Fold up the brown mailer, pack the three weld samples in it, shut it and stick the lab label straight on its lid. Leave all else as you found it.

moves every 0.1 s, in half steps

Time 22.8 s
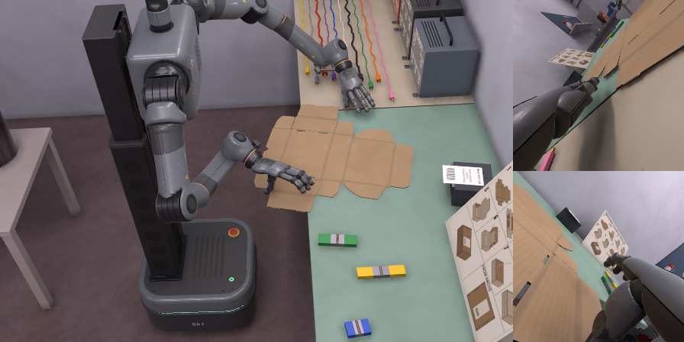C544 R498834572535585460578450462096t517463606i532630606m506631607r480630604e421788521 L563844686530592475481532593028t559397574i533357596m506347601r478356597e474759725

R542498481e518494498
R542500483e520494498
R542500483
R542500483
R540500483
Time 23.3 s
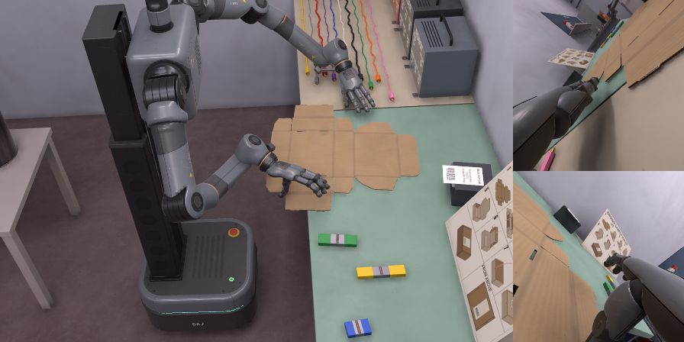C544 R510834567535585460578450462096t517463606i532630606m506631607r480630604e426786521 L563844686531592475481532593028t559397574i533357596m506347601r478356597e474759725

R524500489
R508500496
hold
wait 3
Rt499500500
R498500498
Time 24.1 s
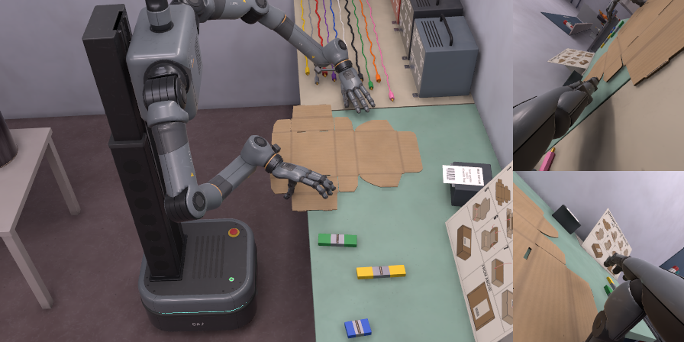C544 R513834565535585460578450462096t517463606i532630606m506631607r480630604e427786520 L563844686530592475481532593028t559397574i533357596m506347601r478356597e474759725

hold
hold
hold
R512500502t501500500
R522500504
